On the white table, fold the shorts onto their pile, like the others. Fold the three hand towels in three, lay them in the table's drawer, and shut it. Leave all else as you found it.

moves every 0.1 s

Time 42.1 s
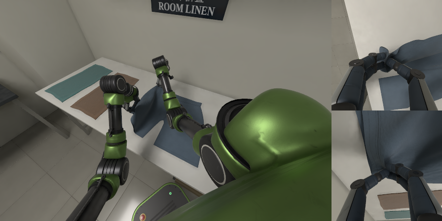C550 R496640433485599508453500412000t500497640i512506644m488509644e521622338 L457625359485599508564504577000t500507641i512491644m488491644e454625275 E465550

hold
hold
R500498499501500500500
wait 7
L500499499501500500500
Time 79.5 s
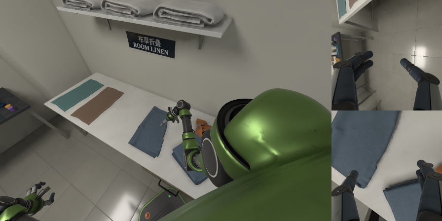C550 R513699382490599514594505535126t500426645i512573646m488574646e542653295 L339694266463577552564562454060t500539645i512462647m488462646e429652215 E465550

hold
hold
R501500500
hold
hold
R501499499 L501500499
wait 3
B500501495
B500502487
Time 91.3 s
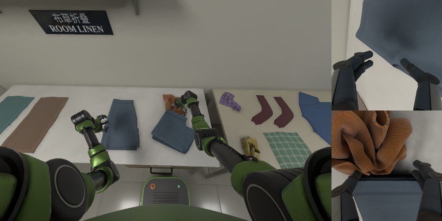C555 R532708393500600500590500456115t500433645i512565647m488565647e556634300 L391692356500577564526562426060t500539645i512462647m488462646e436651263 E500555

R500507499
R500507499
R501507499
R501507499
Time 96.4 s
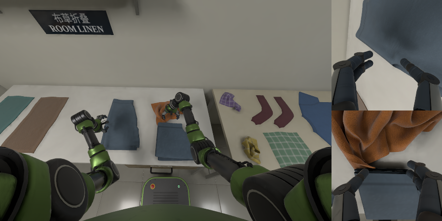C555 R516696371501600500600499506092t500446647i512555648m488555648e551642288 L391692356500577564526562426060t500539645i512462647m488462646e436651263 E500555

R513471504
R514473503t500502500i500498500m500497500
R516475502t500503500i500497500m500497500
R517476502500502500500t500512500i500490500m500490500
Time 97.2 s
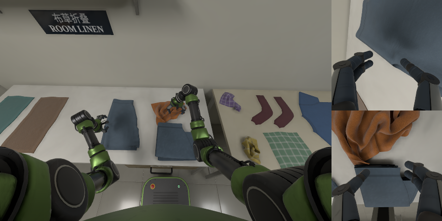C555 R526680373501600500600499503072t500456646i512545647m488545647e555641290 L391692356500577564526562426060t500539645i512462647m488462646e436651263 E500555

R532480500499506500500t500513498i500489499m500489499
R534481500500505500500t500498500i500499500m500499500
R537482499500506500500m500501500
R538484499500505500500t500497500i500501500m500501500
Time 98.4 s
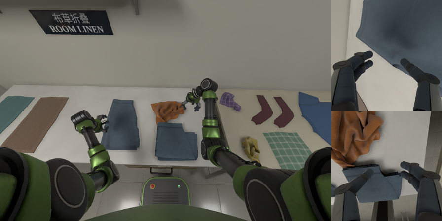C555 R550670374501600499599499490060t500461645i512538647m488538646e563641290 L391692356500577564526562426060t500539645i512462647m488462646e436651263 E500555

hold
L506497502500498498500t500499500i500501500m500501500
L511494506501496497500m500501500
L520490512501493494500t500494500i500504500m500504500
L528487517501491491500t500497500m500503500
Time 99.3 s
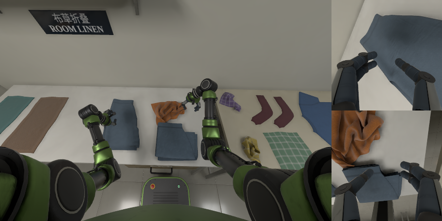C555 R550670374501600499599499490060t500461645i512538647m488538646e563641290 L407686366500575566551557435041t500528644i512470646m488470646e437650265 E500555

L547488529502484484500t500504502i500499501m500499501
L547489529503484484500t500502502m500499501
L547492528503484484500t500503501i500499501m500500501
L547493528503484484500t500499500i500502500m500502500
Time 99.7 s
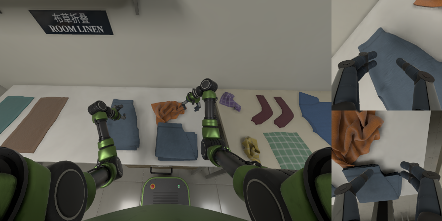C555 R550670374501600499599499490060t500461645i512538647m488538646e563641290 L421683376501573568570548447042t500530646i512471647m488471647e439650268 E500555

L548496528502484484500t500495498i500504499m500503499
L549498529502485485500t500497500i500503500m500503500
L550501529502486486500t500495499i500504499m500504499
L551503529502488487500t500489497i500509498m500509498
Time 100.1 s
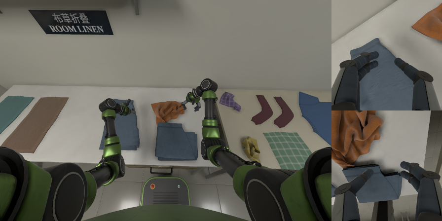C555 R550670374501600499599499490060t500461645i512538647m488538646e563641290 L436682385501572569584537461032t500525645i512475646m488475646e442649270 E500555

L552505528502488487500t500499500i500501500m500501500
L552506528502489488500t500493498i500506499m500506499
L551509528502489488500t500503502i500499501m500500501
L551510529502489488500t500498500i500502500m500502500
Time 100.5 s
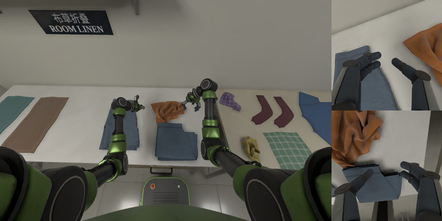C555 R550670374501600499599499490060t500461645i512538647m488538646e563641290 L452685395502571571593526472024t500520644i512479646m488479645e446648274 E500555

L550513528502488487500t500502502i500500501m500500501
L550515528502488487500t500496500i500503500m500503500
L549518527502487487500t500500501i500501501m500501501
L548521527502487487500t500495498i500504499m500504499
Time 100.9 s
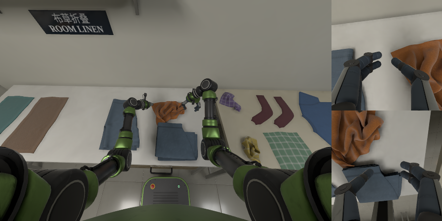C555 R550670374501600499599499490060t500461645i512538647m488538646e563641290 L468690404502569572598513486021t500519645i512481646m488481646e450647279 E500555

L544527525501489488500t500488495i500510497m500510497
L539533523501492491500t500499500i500501500m500501500
L530537518501495494500t500496499i500504499m500503499
L522538514t500507503i500496502m500496502
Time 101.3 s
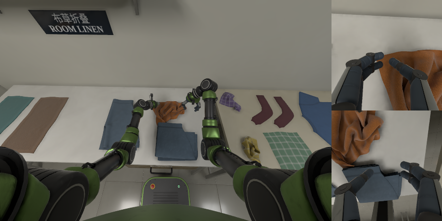C555 R550670374501600499599499490060t500461645i512538647m488538646e563641290 L479700411502568573600503495010t500513643i512486645m488485645e454643286 E500555

L514534508
L510527505
L505516502
hold
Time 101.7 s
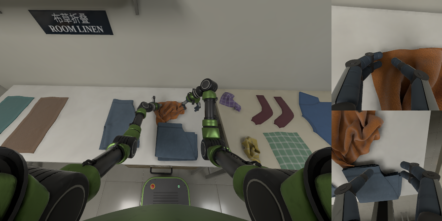C555 R550670374501600499599499490060t500461645i512538647m488538646e563641290 L483709413502568573600503495019t500519645i512483646m488482646e456639292 E500555

L500502499i500499500
hold
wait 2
L500500499
hold
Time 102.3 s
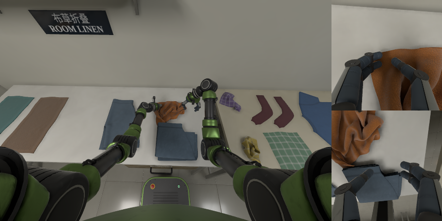C555 R550670374501600499599499490060t500461645i512538647m488538646e563641290 L483709414502568573600503495019t500519645i512482646m488482646e456638293 E500555

L500501499
hold
L500501498
hold
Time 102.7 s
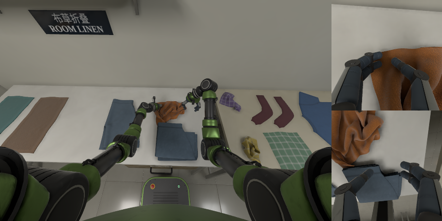C555 R550670374501600499599499490060t500461645i512538647m488538646e563641290 L483710413502568573600503495019t500519645i512482646m488482646e456638293 E500555

L500501499
hold
L500500499
L500500499
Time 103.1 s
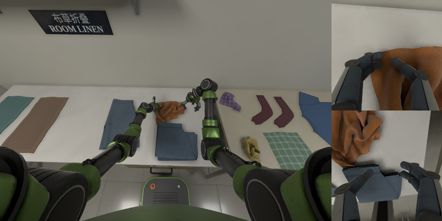C555 R550670374501600499599499490060t500461645i512538647m488538646e563641290 L483710414502568573600503495019t500519645i512482646m488482646e456638294 E500555

L499501498
hold
L499501498
hold
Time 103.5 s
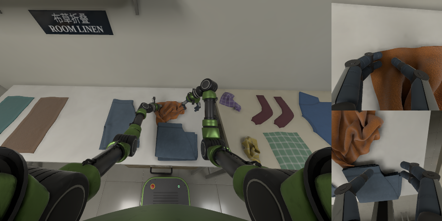C555 R550670374501600499599499490060t500461645i512538647m488538646e563641290 L483711413502568573600503495019t500519645i512482646m488482646e456638294 E500555

L500500499
hold
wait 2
L500500499
hold
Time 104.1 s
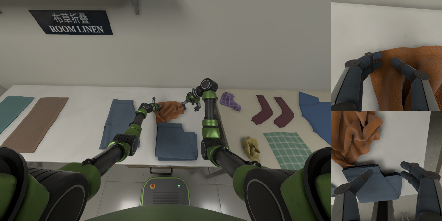C555 R550670374501600499599499490060t500461645i512538647m488538646e563641290 L483711414502568573600503495019t500519645i512482646m488482646e456638294 E500555

L500501499
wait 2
L500500498
L500501498
hold
B503502500
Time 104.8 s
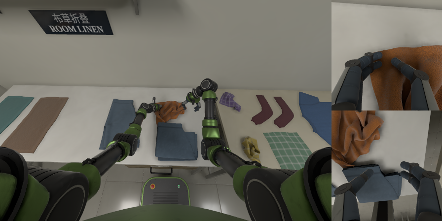C555 R550670374501600499599499490060t500461645i512538647m488538646e563641290 L483712414502568573600503495019t500519645i512482646m488482646e456637295 E500555

B512508500
Lm500499501 B525517500
B536525500
B542529500
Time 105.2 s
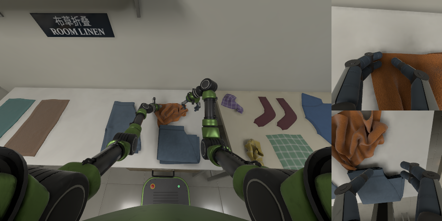C555 R549670375501600500599499490060t500461645i512538647m488538646e561641293 L482711415501568573600503495019t500519645i512482646m488482647e454637298 E500555

B543529500
B538525500
L501500495m500495502 B527518500
Lm500493502 B513509500
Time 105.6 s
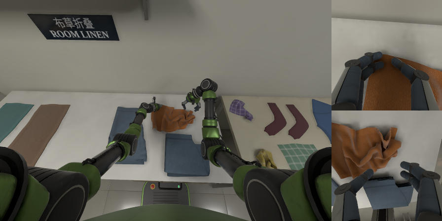C555 R551670373502600499599498490060t500461645i512538647m488538646e565641288 L484712413502568573600502495017t500519645i512482646m488487644e458637293 E500555

Lm500491503
hold
Lm500492503
Lm500495502
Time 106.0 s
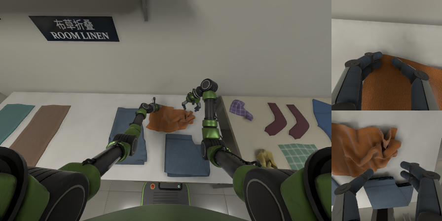C555 R550670374501600500599499490060t500461645i512538647m488538646e562641291 L482711414502568573600503495021t500519645i512482646m488480647e455637296 E500555

hold
Lm500498501
Lm500498501
Lm500498501
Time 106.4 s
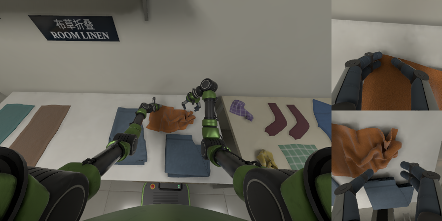C555 R550670374501600499599499490060t500461645i512538647m488538646e563641290 L483712414501568573600503495020t500519645i512482646m488480647e456637295 E500555

Lm500498501
hold
Lm500499500
hold
Lm500500501
R500498499 L500498499500500500500
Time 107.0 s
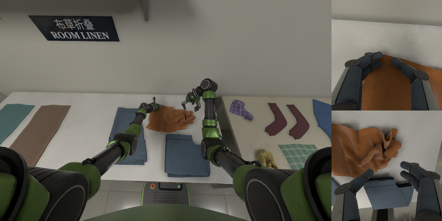C555 R550670374501600499599499490060t500461645i512538647m488538646e563641290 L483712414501568573600503495020t500519645i512482646m488480647e456637295 E500555

R500494499e500494501 L500494499m500501500e500493502
R500487499e500487501 L500487499e500486503
R500478499e500478502 L500478499e500478502
R500470499e500473502 L500469499e500474500
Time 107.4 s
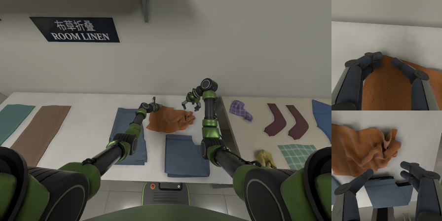C555 R550670374501600499599499490060t500461645i512538647m488538646e563641290 L483711414501568573600503495020t500519645i512482646m488481647e456637295 E500555

R499466498e500470503 L500465498e500473499
R499467498e500470503 L500466498e500472500
R499469499e500470502 L500468498e500471501
R500471499e500470502 L500470499e500470503
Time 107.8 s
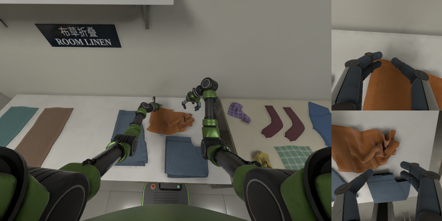C555 R550668374501600499599499490060t500461645i512538647m488538646e563641290 L483710414501568573600503495020t500519645i512482646m488481647e456638294 E500555

R500471500e500470502 L500470499e500470502
R500472499e500471502 L500471499e500469503
R500472499e500471501 L499471498e500469503
R500471498e500470501 L499471498e500469503
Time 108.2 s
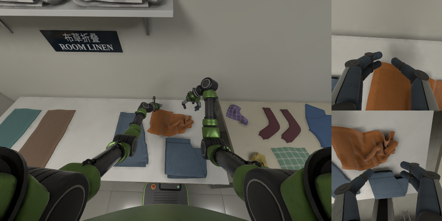C555 R550668374501600499599499490060t500461645i512538647m488538646e563641290 L483710414501568573600503495020t500519645i512482646m488481647e456638294 E500555

R500472499e500470501 L499471498e500468504
R500476499e500471500 L500475499e501466507
R500484499e500478500 L500483499e501473508
hold
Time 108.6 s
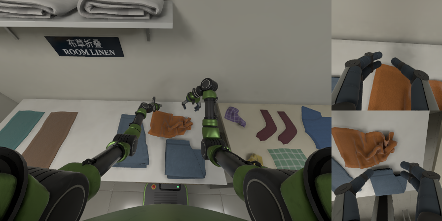C555 R550669374501600499599499490060t500461645i512538647m488538646e563641290 L483711414501568573600503495020t500519645i512482646m488481647e456637295 E500555

hold
hold
hold
R499501498501498499500 L502498496500502501500t500501500
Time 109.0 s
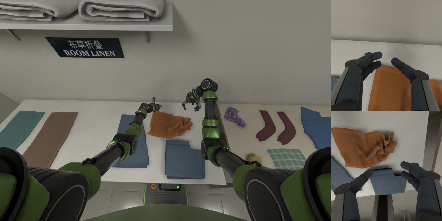C555 R550670374501600499599499490060t500461645i512538647m488538646e563641290 L483712414501568573600503495020t500519645i512482646m488481647e456637295 E500555

R498505497502496498500t500499500 L505499492501505503500t500502500i500498500m500499499
R497511496504492496500 L510500487501509505500
R496515495505489495500i500501500m500501500 L513500482502513507500t500503500i500496500m500497500
R495519494506486493500 L517501477501516509500
